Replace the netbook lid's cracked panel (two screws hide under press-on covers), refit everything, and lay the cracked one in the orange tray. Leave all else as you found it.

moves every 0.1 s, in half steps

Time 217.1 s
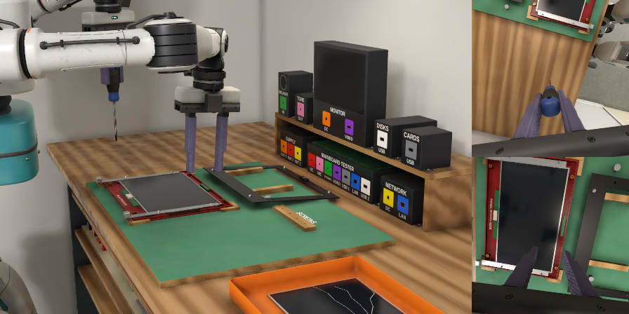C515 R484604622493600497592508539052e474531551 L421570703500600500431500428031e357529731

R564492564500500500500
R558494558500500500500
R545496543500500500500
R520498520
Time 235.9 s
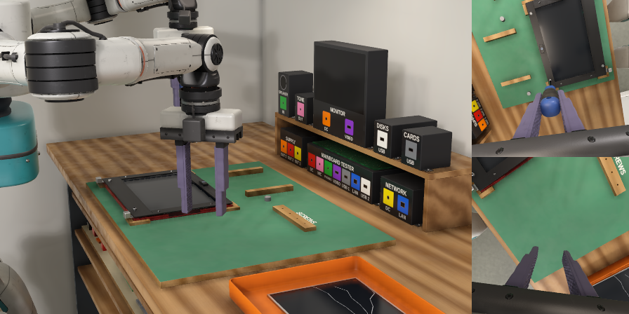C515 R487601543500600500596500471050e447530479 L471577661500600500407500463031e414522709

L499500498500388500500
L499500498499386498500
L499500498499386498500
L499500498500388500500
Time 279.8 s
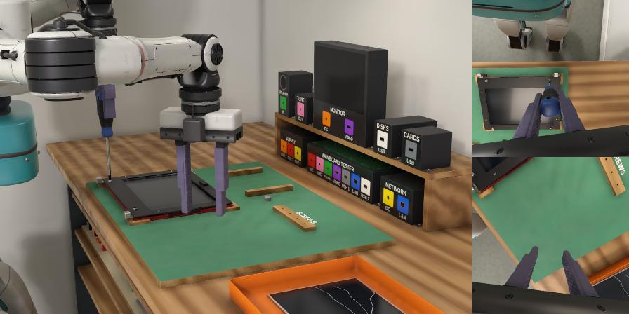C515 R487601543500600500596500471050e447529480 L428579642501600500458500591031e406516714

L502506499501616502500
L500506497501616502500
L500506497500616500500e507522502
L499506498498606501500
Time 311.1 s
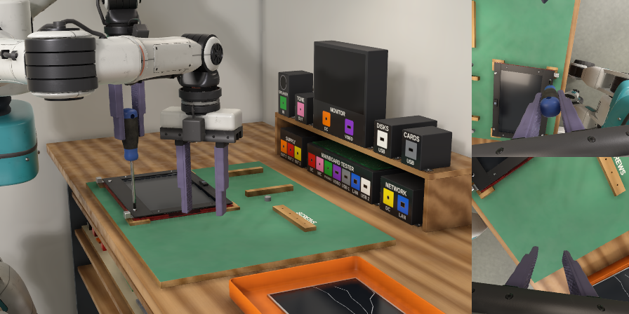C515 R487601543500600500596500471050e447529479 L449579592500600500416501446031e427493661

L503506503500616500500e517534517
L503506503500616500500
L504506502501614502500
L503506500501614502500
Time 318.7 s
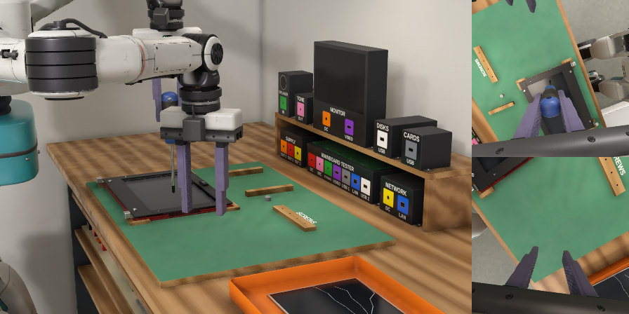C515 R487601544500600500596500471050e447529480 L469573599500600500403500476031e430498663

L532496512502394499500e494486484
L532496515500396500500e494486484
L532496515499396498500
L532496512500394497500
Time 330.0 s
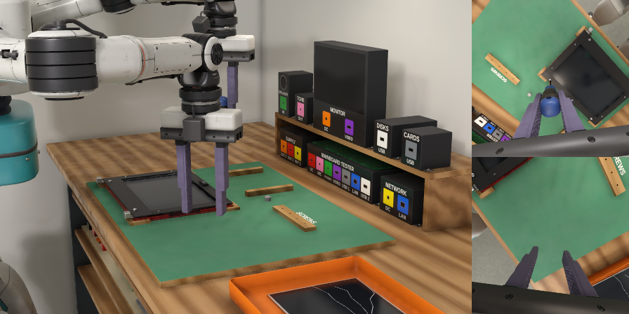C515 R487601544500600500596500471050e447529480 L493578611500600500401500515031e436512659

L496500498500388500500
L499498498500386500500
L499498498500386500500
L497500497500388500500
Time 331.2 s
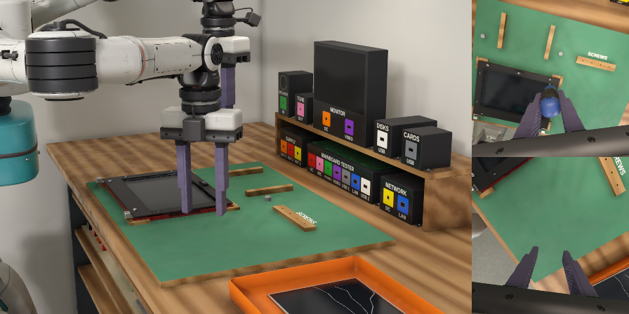C515 R487601543500600500596500471050e447529480 L492578609500600500578500437031e433505655

L503500500500386500500e494482487
L503500500500396500500
L500508500500436500500
L500514500500486500500
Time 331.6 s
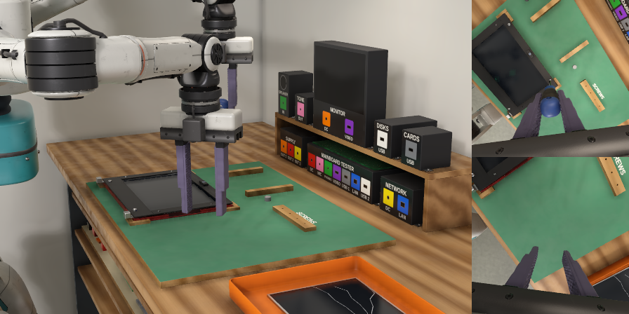C515 R487601543500600500596500471050e447529480 L493579609500600500600500493031e432502653

L498510501500544500500
L497506500500592500500
L498506501500612500500
L498506501500614500500
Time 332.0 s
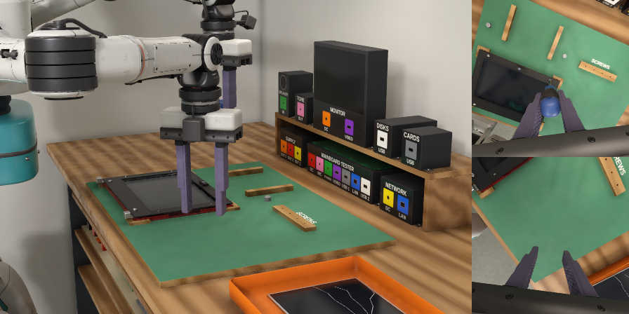C515 R487601544500600500596500471050e447529480 L492579609500600500574500432031e433505655

L497506503500614500500
L498506504500616500500
L500506503500616500500
L500506503501616502500
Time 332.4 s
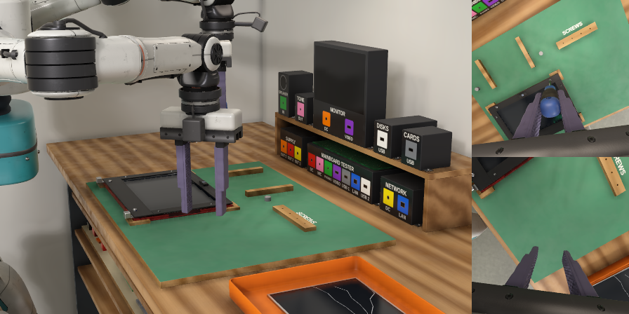C515 R487601544500600500596500471050e447529480 L492579610500600500496500400031e434508658

L501506504500616500500
L501506504500616500500
L501506504500614500500
L503506503500614500500e503510503
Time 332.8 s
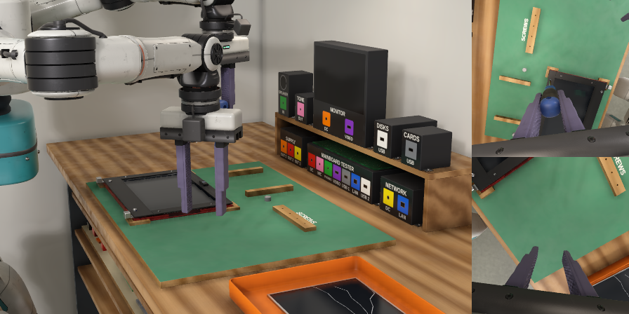C515 R487601543500600500596500471050e447529480 L492579610500600500421500438031e435511660

L503506503500616500500
L504506502500616500500
L504506502500616500500
L503506500500614500500
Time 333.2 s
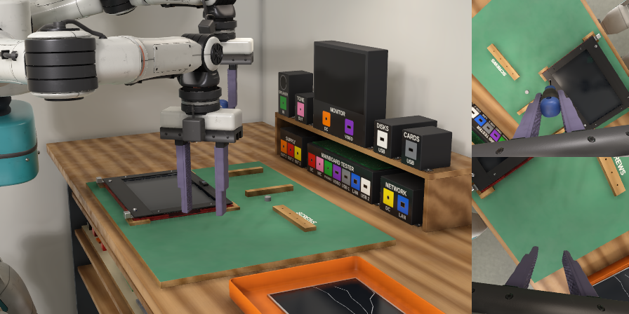C515 R487601544500600500596500471050e447529480 L492579611500600500402500521031e436513660

L503506500500614500500
L503506497500616500500
L503506497500616500500
L503506497500616500500
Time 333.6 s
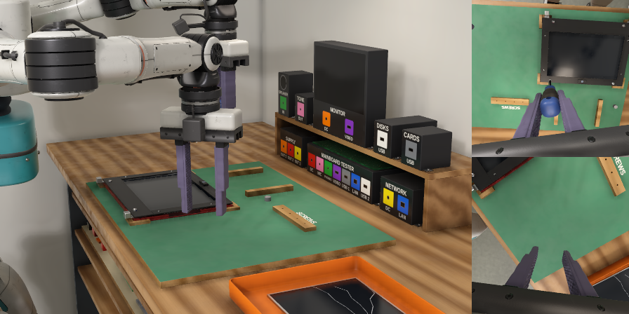C515 R487601543500600500596500471050e447529480 L493579610500600500453500588031e436516659

L502506499500616500500
L500506497500608500500
L502506499500566500500
L500506500500524500500
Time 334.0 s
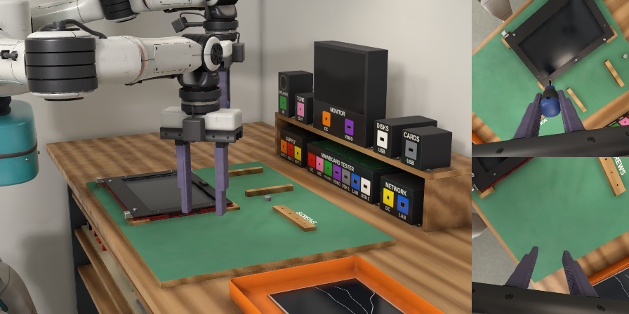C515 R487601543500600500596500471050e447529480 L493579610500600500512500599031e437517659

hold
hold
L500496500
L500488500500492500500
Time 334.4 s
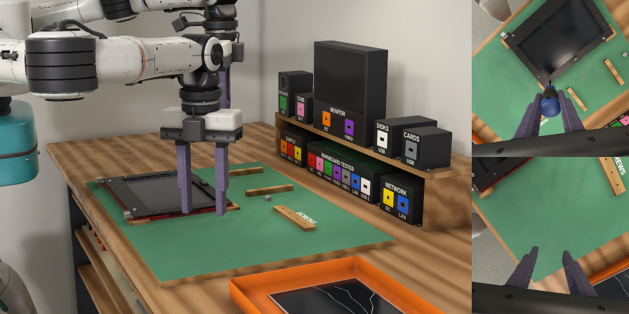C515 R487601544500600500596500471050e447529480 L493579610500600500512500599031e437517659

L501488502500452500500e497484497
L500494503500410500500
L497498503500392500500
L497500503500388500500
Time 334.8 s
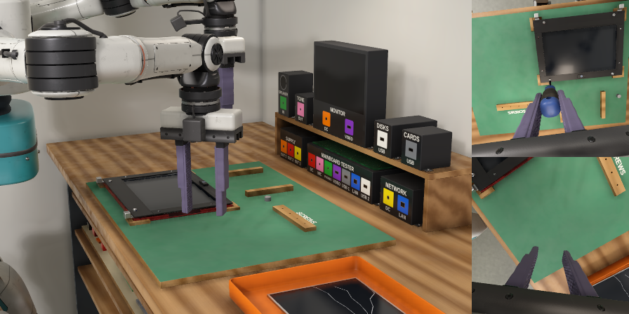C515 R487601544500600500596500471050e447529480 L493577610500600500447500585031e436514659

L498500501500386500500
L498500501500386500500
L498500501500388500500
L498500501499388498500
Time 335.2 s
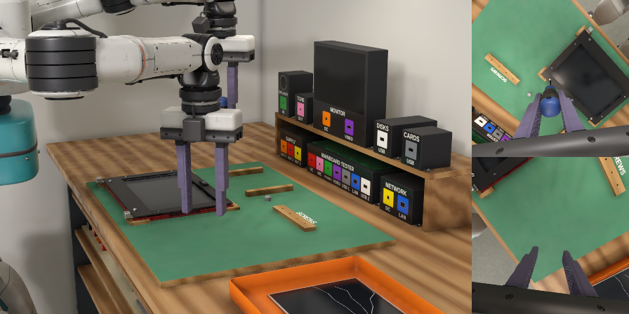C515 R487601544500600500596500471050e447529480 L493578610500600500401500515031e436513659

L497500500499388498500e494482502
L496500498500388500500
L497498497500386500500
L499500498500386500500
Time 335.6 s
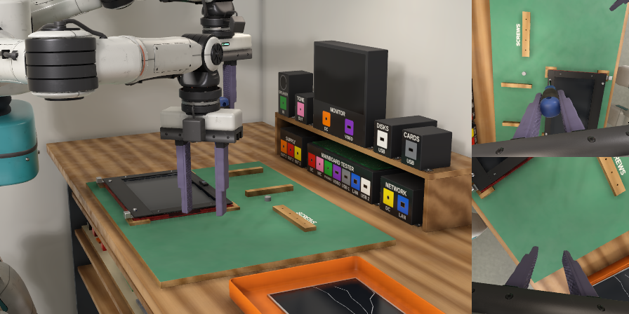C515 R487601543500600500596500471050e447529480 L492578610500600500425500434031e435510659

L499500498500388500500
L500500497500388500500
L499500496500386500500
L500500497500386500500
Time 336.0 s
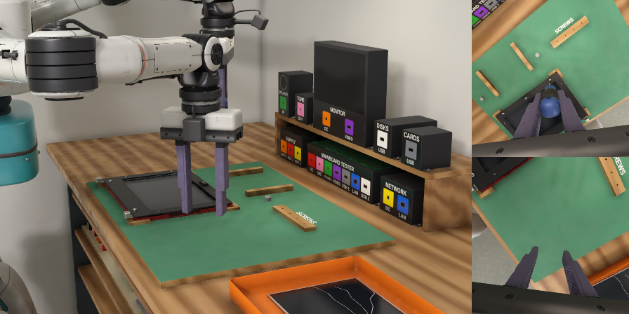C515 R487601543500600500596500471050e447529480 L492578610500600500503500400031e434508658

L500498497500388500500
L502500499500388500500
L502500499502388499500e494482487
L502500499502388499500
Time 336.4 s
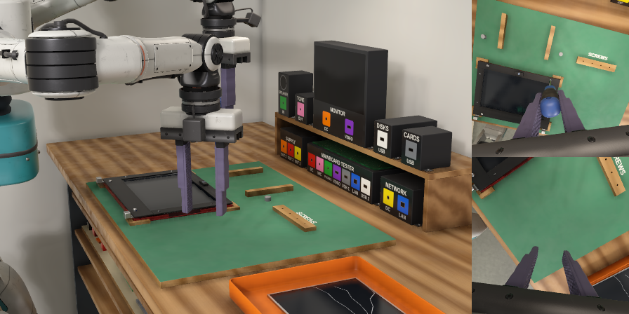C515 R487601544500600500596500471050e447529480 L492578609500600500578500437031e433505656

L502500499500386500500
L502500499500394500500
L503508500500436500500
L500514500500486500500
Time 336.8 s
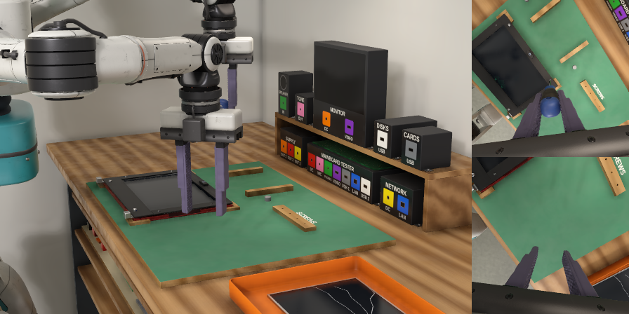C515 R487601543500600500596500471050e447529480 L493579609500600500600500493031e432503653

L498510501500544500500
L498506501500592500500
L498506501500612500500
L497506503500614500500
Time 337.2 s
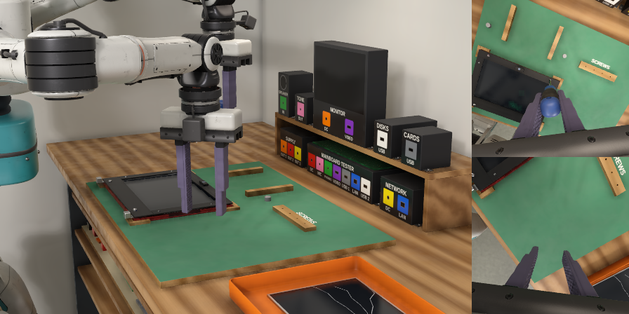C515 R487601544500600500596500471050e447529480 L492579609500600500574500432031e433505655

L497506503500614500500
L498506504500616500500
L500506503501616502500e504512505
L500506503501616502500
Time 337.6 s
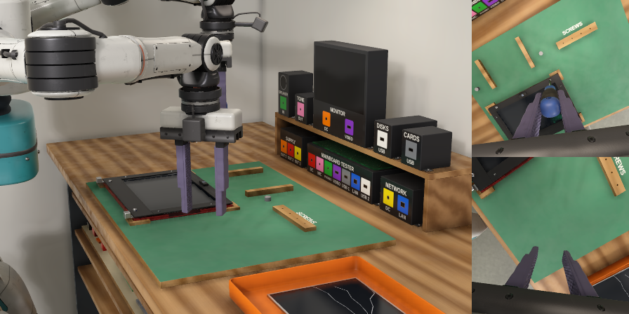C515 R487601544500600500596500471050e447529480 L492579610500600500496500400031e434507658

L500506503500616500500
L501506504500616500500
L501506504500614500500
L503506503500614500500
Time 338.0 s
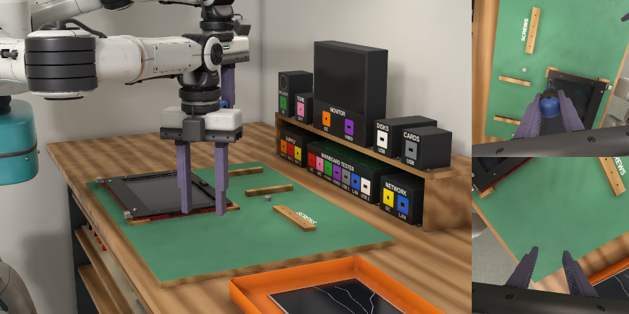C515 R487601543500600500596500471050e447529480 L492579610500600500421500438031e435510659

L503506503500616500500
L504506502500616500500
L504506502500616500500
L503506500500616500500
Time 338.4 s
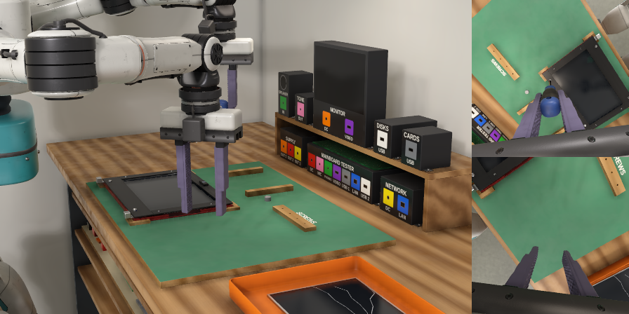C515 R487601543500600500596500471050e447529480 L492579611500600500402500521031e436513660

L503506500500614500500
L504506499500614500500e502506496
L503506497500616500500
L502506496502616499500
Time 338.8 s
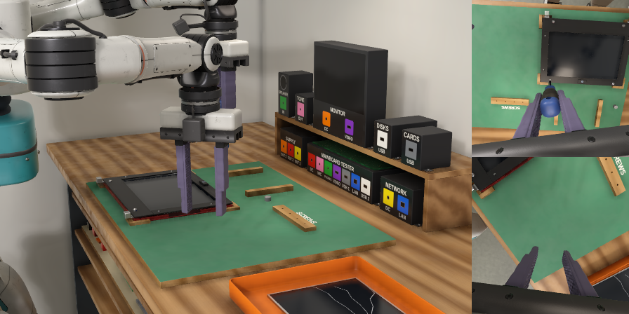C515 R487601543500600500596500471050e447529480 L493579610500600500453500588031e436515659

L500506497500616500500
L502506499500608500500
L502506499500566500500
L500506500500524500500
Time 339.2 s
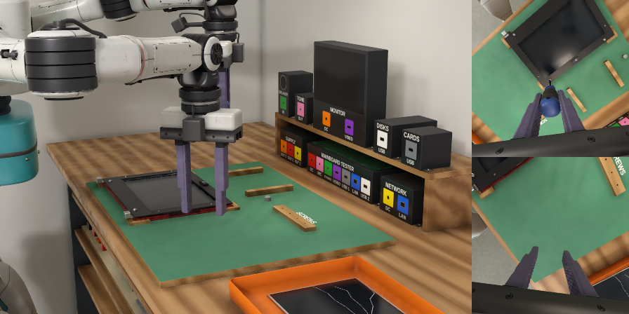C515 R487601544500600500596500471050e447529480 L493579610500600500512500599031e437517659

hold
hold
L501496502
L501488502500492500500
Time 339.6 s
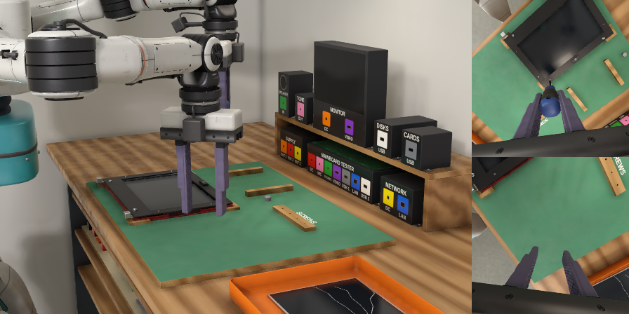C515 R487601543500600500596500471050e447529480 L493579610500600500512500599031e437516659

L501488502500452500500
L498494501500410500500
L498498501500392500500
L498500501500388500500
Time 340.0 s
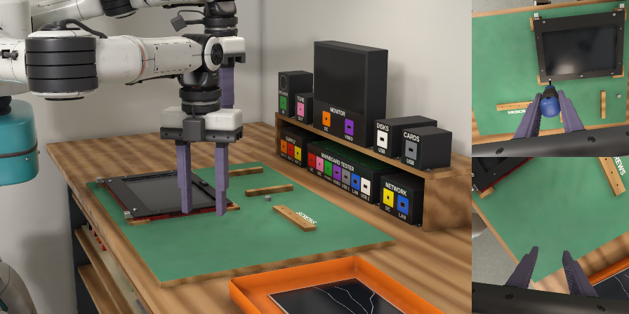C515 R487601544500600500596500471050e447529480 L493578610500600500447500585031e436515659

L497500503498388501500
L497500503500388500500e494488505
L498500501500386500500
L497500500500386500500
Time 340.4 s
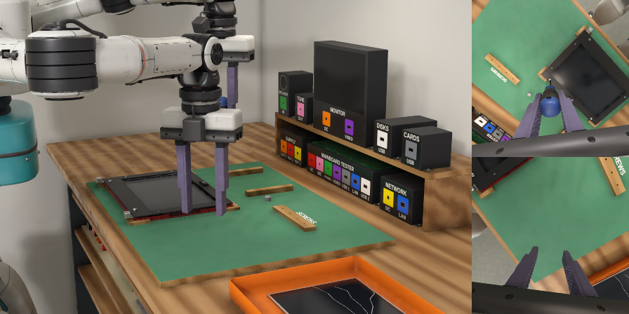C515 R487601544500600500596500471050e447529480 L492578610500600500401500514031e436513659

L497500500500388500500
L497500500500388500500
L497498497500386500500e495484497
L499500498500386500500
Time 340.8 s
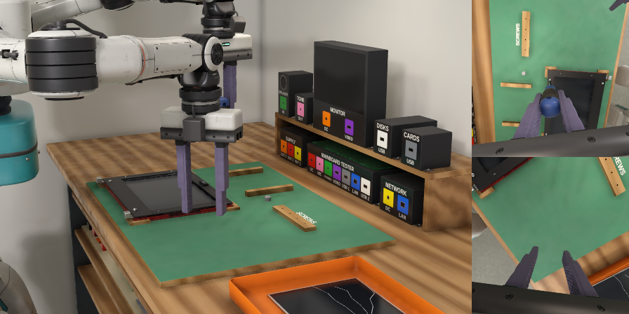C515 R487601544500600500596500471050e447529480 L492578610500600500425500434031e435510659

L499500496500388500500
L499500498500388500500
L500500497502388499500
L500500497502386499500
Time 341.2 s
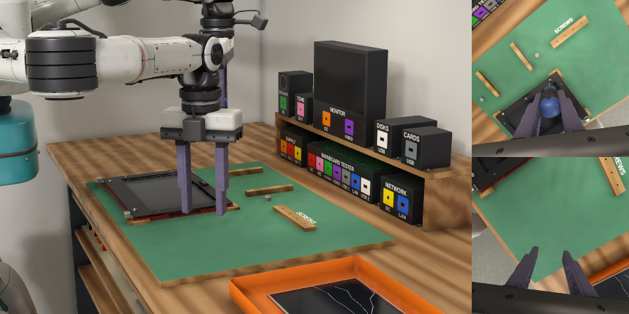C515 R487601544500600500596500471050e447529480 L492578610500600500502500400031e434508658

L500498497500386500500e495482488
L500498497500388500500
L502500499500388500500
L502500499500388500500
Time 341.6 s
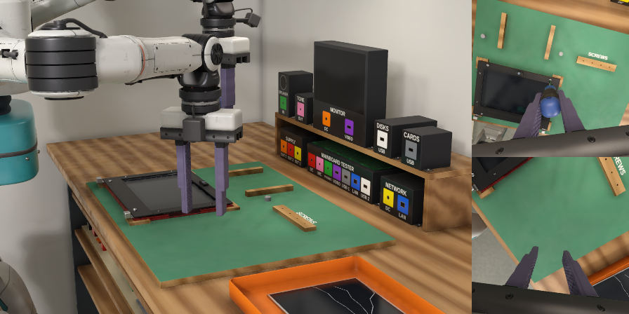C515 R487601543500600500596500471050e447529480 L492578609500600500578500437031e433505656

L504500499500386500500
L503502500500394500500
L502508499500436500500
L500512500500486500500
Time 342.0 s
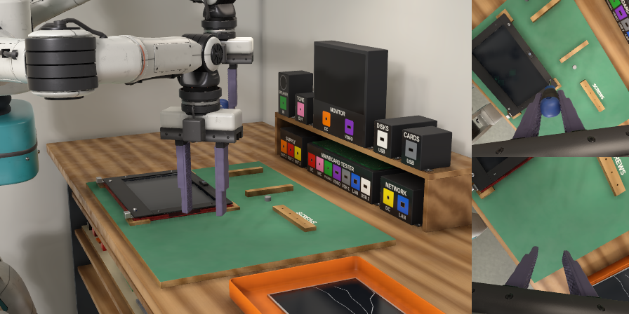C515 R487601544500600500596500471050e448529480 L493579609500600500600500493031e432503654

L498510501500544500500
L497506500500592500500
L497506500500612500500
L497506503500614500500
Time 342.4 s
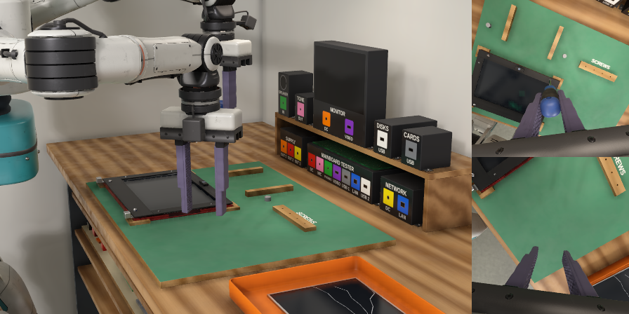C515 R487601544500600500596500471050e447529480 L492579609500600500574500432031e433505655

L498506504500614500500
L498506504500616500500e504508507
L500506503501616502500
L500506503501616502500
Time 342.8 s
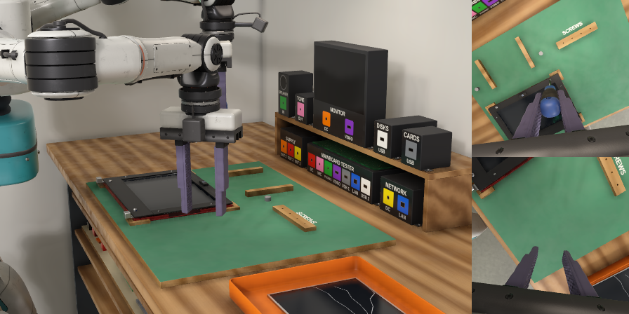C515 R487601543500600500596500471050e447529480 L492579610500600500496500400031e434507657

L500506503500616500500
L501506504500614500500
L501506504500614500500
L503506503500616500500
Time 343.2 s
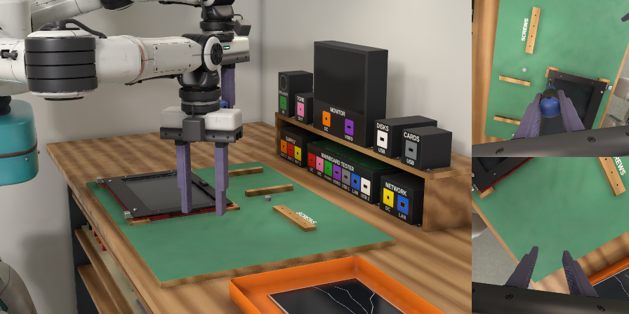C515 R487601543500600500596500471050e447529480 L492579610500600500421500438031e435510659

L503506503500616500500
L504506502500614500500
L504506502500614500500
L503506500500616500500
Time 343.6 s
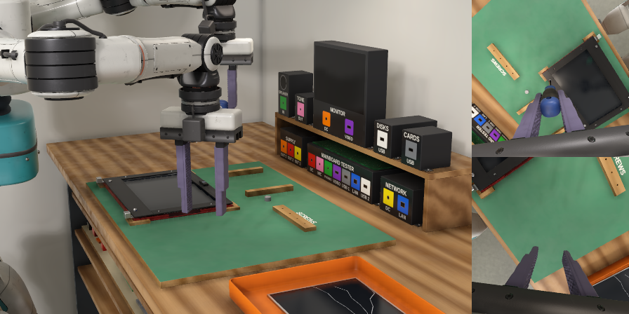C515 R487601543500600500596500471050e447529480 L492579610500600500402500520031e436513660

L503506500500616500500
L504506499500616500500
L503506497500616500500
L503506497500614500500
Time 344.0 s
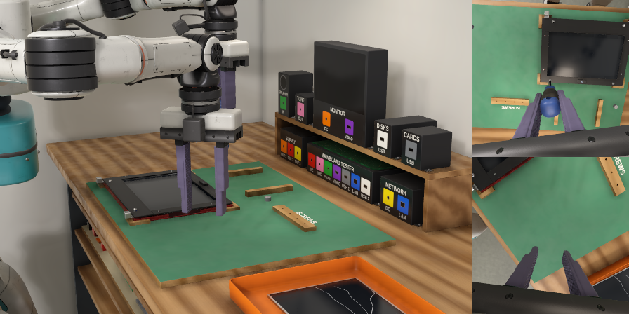C515 R487601544500600500596500471050e447529480 L493579610500600500453500588031e436516660

L502506499500614500500e502504499
L500506497500608500500
L500506497500568500500
hold
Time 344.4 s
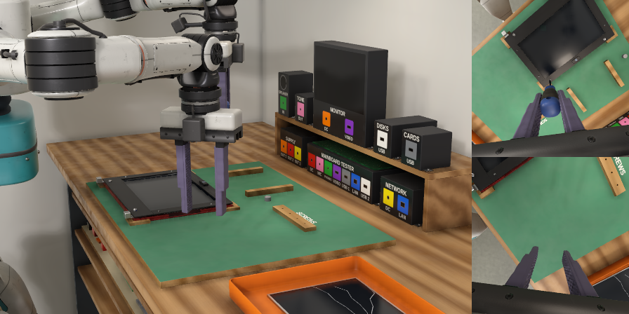C515 R487601543500600500596500471050e447529480 L493579610500600500512500599031e437516659

hold
L500506500500502500500
L500504500
L500496500
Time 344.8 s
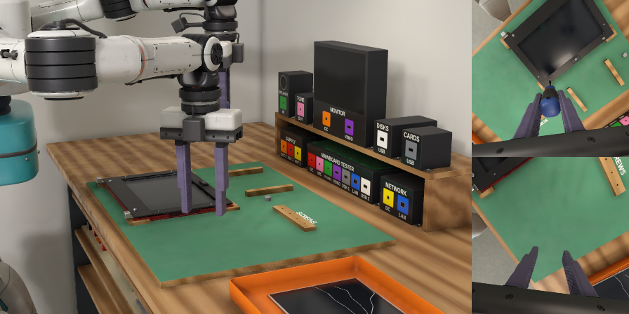C515 R487601543500600500596500471050e447529480 L493579610500600500513500599031e437516659

L500488500500494500500
L500486503500456500500
L500494503500416500500
L500500503500400500500
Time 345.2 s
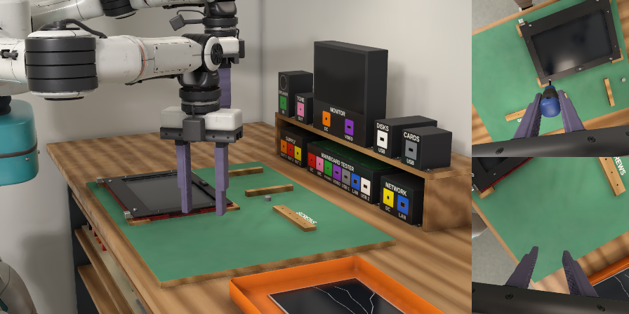C515 R487601544500600500596500471050e447529480 L493578610500600500470500595031e436515659

L498500501500396500500
L498500501500396500500
L498500501499396498500
L498500501499396498500
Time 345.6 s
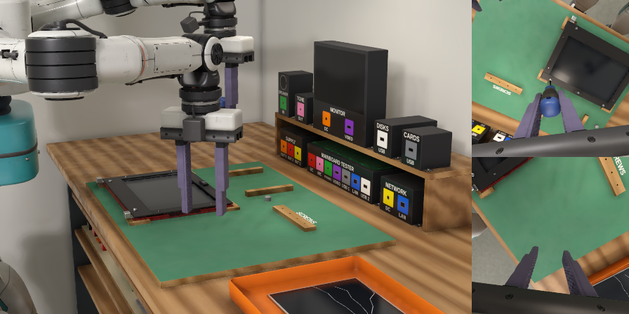C515 R487601544500600500596500471050e447529480 L493578610500600500411500545031e436514659

L497500503500396500500e496486501
L497500500498396501500
L497500497500396500500
L497500500500396500500
